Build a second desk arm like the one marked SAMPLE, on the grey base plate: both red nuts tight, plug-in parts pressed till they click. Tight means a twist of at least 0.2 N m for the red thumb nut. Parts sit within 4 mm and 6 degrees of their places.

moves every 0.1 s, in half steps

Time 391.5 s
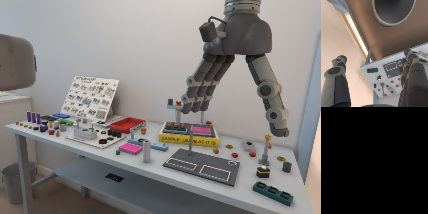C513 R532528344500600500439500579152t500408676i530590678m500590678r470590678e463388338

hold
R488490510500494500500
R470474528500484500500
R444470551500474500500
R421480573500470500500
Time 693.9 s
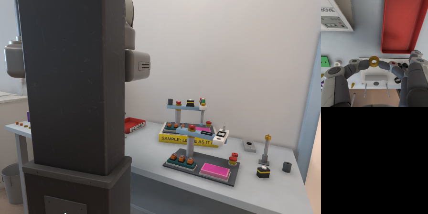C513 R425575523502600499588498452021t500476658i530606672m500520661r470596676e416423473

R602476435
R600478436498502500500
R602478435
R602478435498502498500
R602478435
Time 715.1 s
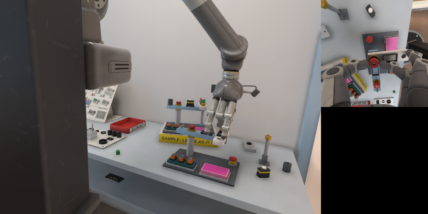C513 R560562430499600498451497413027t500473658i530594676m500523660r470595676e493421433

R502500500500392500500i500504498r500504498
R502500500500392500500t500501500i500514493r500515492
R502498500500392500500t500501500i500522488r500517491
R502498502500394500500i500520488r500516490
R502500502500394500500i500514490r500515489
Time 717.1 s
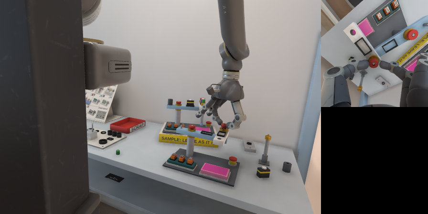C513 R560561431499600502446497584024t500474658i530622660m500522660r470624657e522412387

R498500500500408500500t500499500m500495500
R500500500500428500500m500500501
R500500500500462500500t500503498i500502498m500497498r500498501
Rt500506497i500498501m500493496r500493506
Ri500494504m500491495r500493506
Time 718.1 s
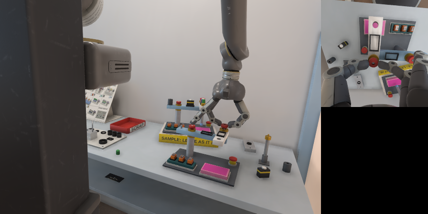C513 R560561431498600501411498545021t500474657i530611668m500519660r470611667e525414382

R500502502500564500500
R502502502500588500500i500497502m500495498r500493504e488492522
R502500502500602500500t500504499i500495503m500494498r500493504
R500500500500606500500t500505499i500494504m500493497r500494503
R500500502500606500500t500505498m500492496r500495502
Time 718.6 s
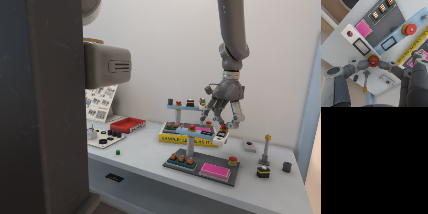C513 R560561431499600503466497594021t500474657i530607671m500519660r470601674e521411389

R500502502500608500500t500506498i500496502m500491496r500496502
R500502500500608500500t500507497i500498501m500490495r500497501
R500500500500606500500
R500500500500606500500i500498501r500498501
R500502500500608500500
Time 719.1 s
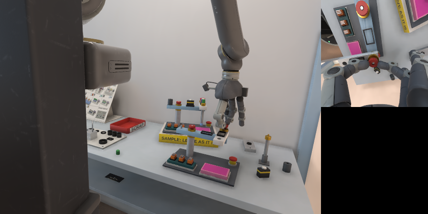C513 R561561431502600502572497569020t500475657i530602673m500518659r470595676e514410401

R498502500500608500500
R498502500500606500500
R498502500500606500500t500506498i500498501
R498502500500608500500
R498502500498608500500
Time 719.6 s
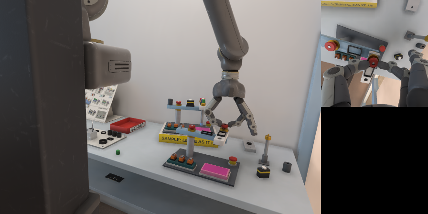C513 R561562431502600500598498481020t500475657i530600675m500518659r470595676e506411413

R498502498498606500500
R498502500500606498500
R498502500500608498500
R498502500498608500500e475522541
R500502500498606500500
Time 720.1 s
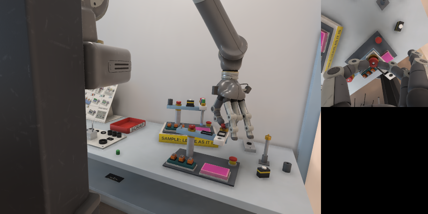C513 R560562430500600498521498402020t500475657i530599675m500518659r470595676e498416425

R500502498500606500500
R498502500500608500500
R500502500498604500500
R500502500498592500500
R500502500500574500500t500504498i500499500m500493497
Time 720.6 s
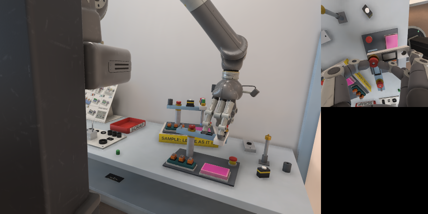C513 R560562431498600498429497430019t500475657i530599675m500518659r470595676e491424436

R500502498500540500500t500501499m500497499
R502502498500502500500t500499500i500501500m500501500
R502502498500466500500t500498500i500501500m500502500
R502502498500436500500t500496500m500503500
R502502498498412500500
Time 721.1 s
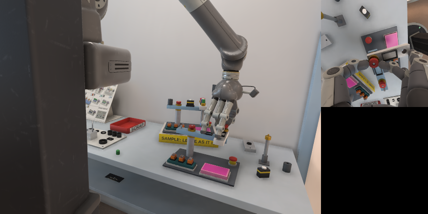C513 R560562431499600498435498424024t500473657i530599675m500521660r470595676e491423435

R500500498498398500500m500502500
R500498500500392500500t500499500
R502498500500392500500t500501500
R502500500500392502500i500511493m500502500r500514493
R502500500500394502500i500518488r500517491e534476451
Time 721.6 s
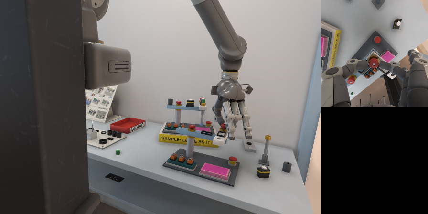C513 R561562430501600497522497403028t500471657i530599675m500523660r470595676e498416425

R502500502500394500500t500501501i500519487m500502500r500517490
R502498502500394500500i500515489r500515490
R500500502500394500500i500509493r500513490
R500500502500392502500i500506495r500510492
R500500500500392502500r500506495
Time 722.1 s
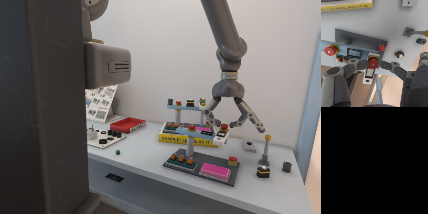C513 R561562431503600499598497482029t500472658i530623659m500525660r470621660e507411413

R500500500500394500500
R498498500500394500500
R498498500500394502500
R500500500500394502500t500501499
R500502500500394500500
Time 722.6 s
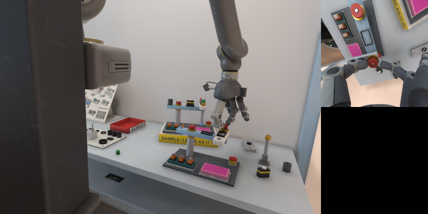C513 R561562431502600502564497577029t500472658i530624657m500525660r470624657e514410400

R498502500500394500500
R498500500500394502500
R498500500500394502500t500501500
R498500500500394500500t500504500m500496500r500500499
R498500500500394500500t500507500m500493500
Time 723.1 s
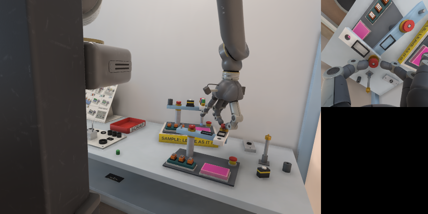C513 R560562431499600502465498594028t500473658i530624657m500524660r470624658e521412389

R498500500500396500500t500501500i500499501m500497499r500499500
R500500500500408500500t500502498i500496504m500496497r500499501
R500500500500426500500t500503497i500493506m500493495r500497503
R498502502500462500500i500492507r500494504
Rt500506498i500492506m500492497r500493505
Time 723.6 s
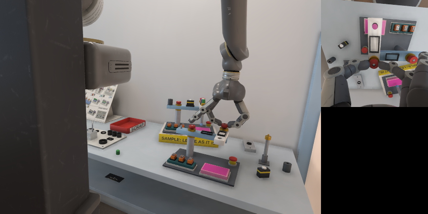C513 R560562431498600501411498545020t500476657i530620661m500520658r470618663e526414382

Rt500505499i500492506m500494499r500492505
Rt500503500i500492506m500498501r500492505
R498500500t500504499i500492505m500497499r500492505
Rm500496498r500492505
R498500500500506500500t500506498i500498501m500494497r500492504
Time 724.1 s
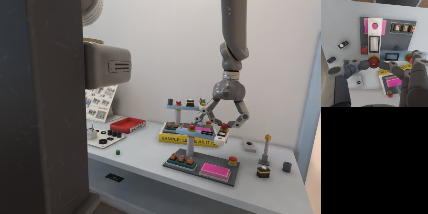C513 R560562431498600501411498545020t500476657i530606671m500519659r470604672e525414382

R500502500500532502500i500496502m500493497
R500502502500564502500i500495503r500496502
R501500504500588500500t500507497m500491497r500495502
R500502502500600500500i500496502
R500502502500606500500
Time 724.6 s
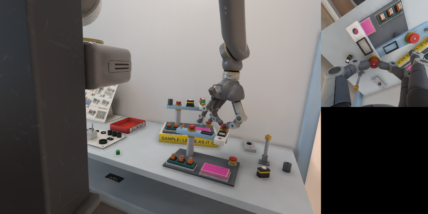C513 R560562431499600503456497590018t500477657i530601674m500519659r470595676e522412387

R502500502498608500500
R502502500498608500500i500498501
R504502499500608500500
R504500499500608500500
R504502497500606500500
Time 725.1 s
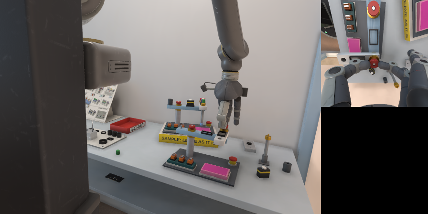C513 R561562432501600502557497582018t500477657i530598675m500519659r470594676e515410399

R504502497500606500500
R503502495498608500500e476502539
R503502495498608500500
R503502495500608500500
R501502496500606498500
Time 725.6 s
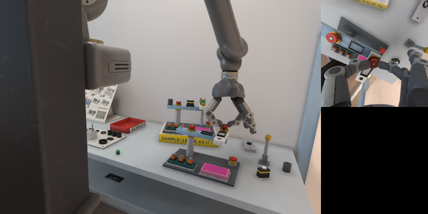C513 R561562431502600500600498501018t500477657i530598675m500519659r470594676e508411410

R501502496498606498500
R501502496500608500500
R500502498500608500500
R500502498500606500500
R498502498500606500500
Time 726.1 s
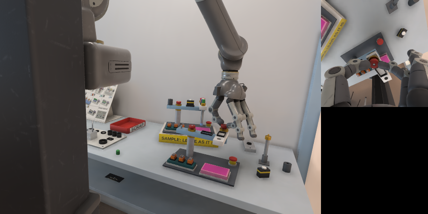C513 R561562430501600498541498409018t500477657i530598675m500519659r470594676e500415423

R498502498500608500500
R498502500498608500500
R496502501498606500500
R496504501500604500500e478526534
R496504501500592500500
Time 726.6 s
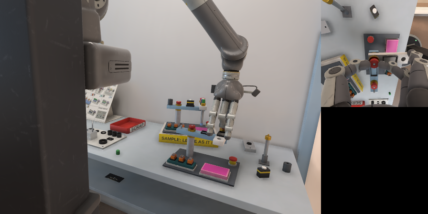C513 R561562430499600498442498419018t500477657i530598675m500519659r470594676e492422434

R496502503500574500500t500505498i500499500m500493497
R496502503500540500500t500502499m500498499
R496504501500502500500t500499500i500501500m500501500
R498504498500466500500t500498500i500501500m500502500
R498502498498434500500t500496500m500503500
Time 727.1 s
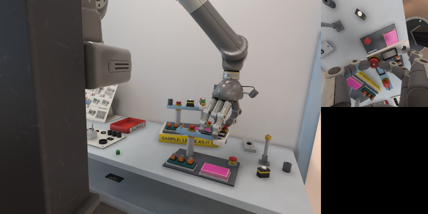C513 R560562430498600499421498439020t500476657i530598675m500520659r470594676e490424437

R498502498498410500500m500503500
R500502500500398502500t500497500m500503500
R502500498500392502500
R504498499500392500500t500499500i500506497r500507497
R502498502500394500500i500514491r500518490
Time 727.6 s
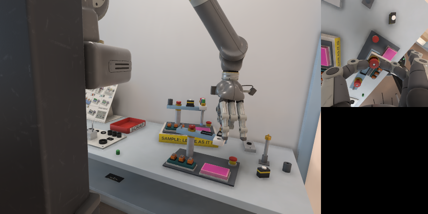C513 R561562430500600497511497401028t500473657i530599675m500524660r470596676e497417428

R500500500500392500500t500500501i500519487r500520489e532476452
R502500500502392500500i500518487r500518488
R502498502502394500500i500513490r500514490
R500498502500394500500i500508494r500509492
R500500502500394502500m500501501r500506495
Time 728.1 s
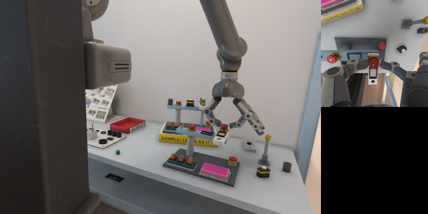C513 R561562431503600499592497462028t500472658i530622659m500524660r470621660e505412415

R500500500500394502500
R500500500500394500500
R498500502500394500500
R500500502500394500500
R502500500500394500500i500500499
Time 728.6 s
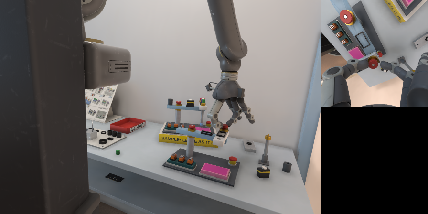C513 R561562432503600502579497561029t500472658i530624658m500525660r470624657e513410403

R500500500500394502500
R498500500500392502500i500501499
R498500500500392500500i500503497
R498500500500394500500i500503497
R498500498500394500500t500505500i500504496m500495500r500500499
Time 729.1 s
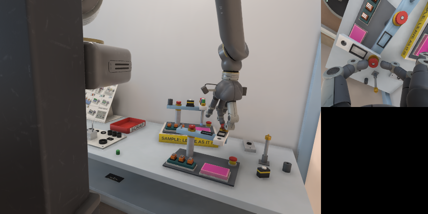C513 R561562432500600503495497600029t500472658i530621661m500525660r470624657e520411391

R498500498500394500500t500501500m500496500
R498502500500396502500t500502499i500504496m500496498r500499501
R498502500500408502500t500503498i500501499m500495497r500497503
R500500500500428500500t500506497i500496503m500492495r500494505
R500500500500462500500i500494505r500492506
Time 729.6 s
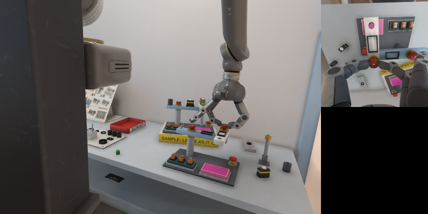C513 R560562431498600501412497548021t500475657i530617664m500520659r470621660e526415382

R498500500500492500500t500507498i500494504m500492497r500492506
Ri500496503m500492497r500492506
Ri500497502r500492505
Ri500495503m500492497r500492505
Ri500497502r500492505
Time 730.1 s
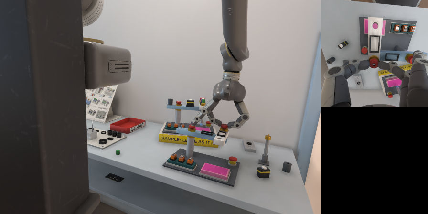C513 R560562431498600501411497545020t500476658i530608670m500519659r470609668e526415382

R498500500500506500500i500497502r500492505
R500500502500532500500i500497502r500492504
R500500502500562500500i500498501r500492504
R500500502500588500500t500506497r500493504
R500500502500602500500
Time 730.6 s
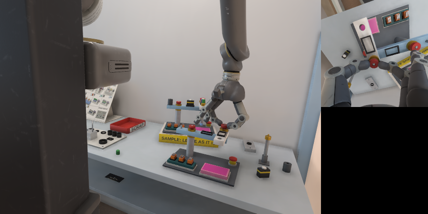C513 R560562431498600502431497572019t500476658i530604672m500519659r470598674e524413385

R500500502500606500500i500498501
R502500502500608500500
R502500502500608500500
R502500500498606500500i500497501
R502500500498606500500
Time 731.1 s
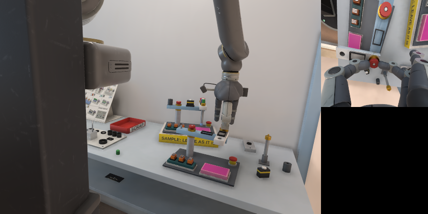C513 R561562431501600502538498592019t500476657i530602673m500519659r470595676e517411397

R502500500500608500500i500497501
R502500498500608500500i500496502
R502500498500606500500
R502500498500606498500i500496502
R502500498500608498500e475506541
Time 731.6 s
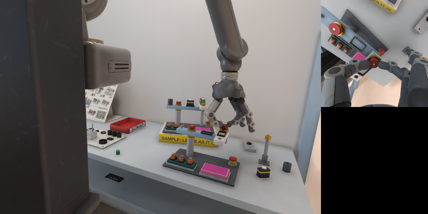C513 R561562431502600501597498522019t500476657i530597675m500519659r470595676e509411409

R502500498500606500500
R502502498500606500500
R502502498500608500500
R500500498500608500500
R500500498498606500500
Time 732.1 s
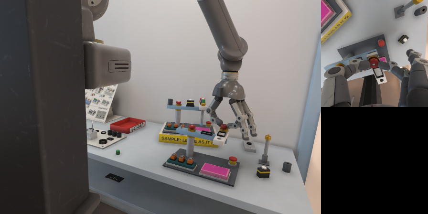C513 R561562431501600498559498419019t500476657i530596676m500519659r470595677e502414421

R500502498498606500500t500507498i500499500m500490496
R498500500500606498500
R498500498500606500500
R498502500500608500500
R498502502498604500500e476528535
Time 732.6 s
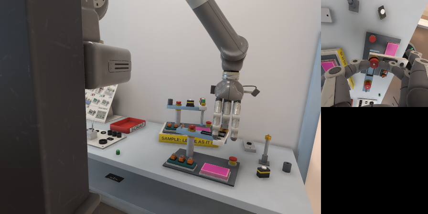C513 R560562430499600498459498409019t500477658i530595676m500519659r470595677e493421433

R498502502498592500500
R498502500500574500500t500505498m500492497
R498502500500538500500t500502499m500497499
R498502500500502500500t500499500m500501500
R498502500500466500500t500498500m500502500
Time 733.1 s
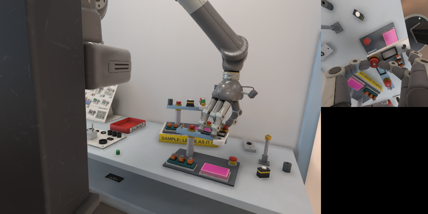C513 R560562431498600499419497442020t500477658i530595676m500520660r470595677e490425437

R500502498500436500500t500497500m500503500
R500502498500412500500t500496500m500503500
R500500500500398500500
R502498500500392500500m500502500
R502500500500392500500t500499500i500511494r500511494
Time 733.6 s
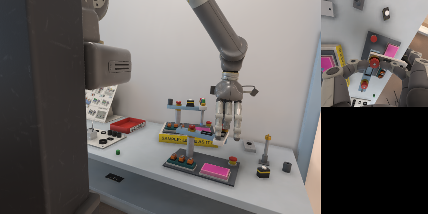C513 R560562431499600497480497402027t500473658i530595676m500524660r470595677e496419429

R502500500500394500500i500517491r500517491
R502498500500394500500t500501500i500517490r500517490
R502498500500392500500i500516490r500516489
R502500502500394500500i500514490r500512491
R500500502500394502500i500511492r500511491
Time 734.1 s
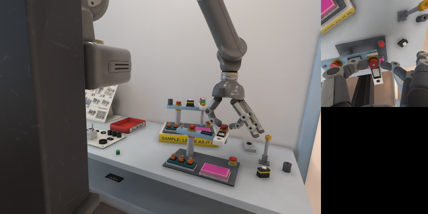C513 R561563431503600498582497443028t500473658i530619662m500525660r470618663e503413418

R500498502500394502500
R500498502500394500500
R500500500500394500500i500502498
R500500502500394502500
R500500500500394502500i500503497
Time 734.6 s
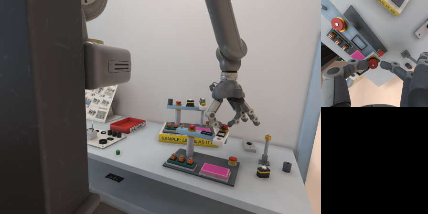C513 R561562432503600501590497543029t500473658i530622659m500525660r470624657e511410406

R500500500500394502500
R500500500500394502500
R500500500500394500500e533506447
R500502498502392500500
R500500498500394502500
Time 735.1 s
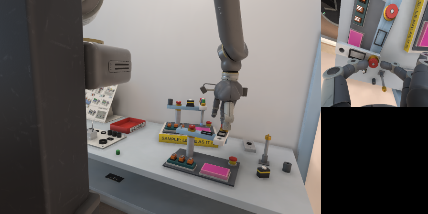C513 R561562432501600502517498598029t500473658i530622660m500525660r470624657e520411392

R498500500500394502500i500503497m500496500
R496502501500394500500m500493500
R498502498500396500500t500502499i500502498m500497499r500499501
R500500498500408500500t500505498i500499501m500495497r500493506
R500500500500428500500t500508497i500495504m500493495
